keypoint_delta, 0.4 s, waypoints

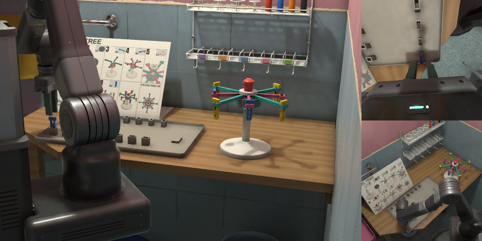R -415 520 1678, 0 100 1, -27 1 -96, 24. Base. Camera 609, 0 31 95, 100 -1 0

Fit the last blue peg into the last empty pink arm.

R501517502 B500500500
